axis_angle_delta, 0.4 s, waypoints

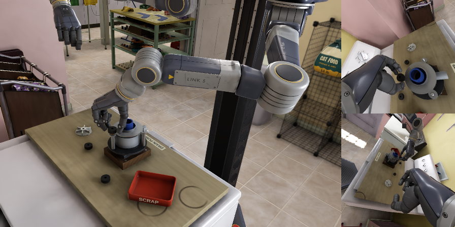R 480 -327 273, 0 0 -100, 22 98 0, 16, tips 17 25 107, 17 68 108, 6 43 74, -10 40 66, -22 39 60. L 556 2 147, 0 0 -100, -36 93 0, 28, tips 15 -26 124, 24 -68 125, 7 -69 125, -10 -40 66, -22 -39 59. Base. Camera 913 550 567, -64 -59 -49, -71 70 7

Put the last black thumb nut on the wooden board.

right position: 0.0 0.0 0.0; rotation: -0.98 0.12 0.18 0.1; thumb: 0.0 -0.1 0.0; index: 0.0 -0.1 0.0; middle: 0.0 0.0 0.0; ring: 0.0 0.0 0.0; little: 0.0 0.0 0.0
left position: 0.0 -0.1 -0.4; rotation: 0.00 0.01 -1.00 41.8; gripper: 2.7; thumb: 0.0 0.0 0.0; index: 0.0 0.0 0.0; middle: 0.0 0.0 0.0; ring: 0.0 0.0 0.0; little: 0.0 0.0 -0.1
base: 0.0 0.0 0.0
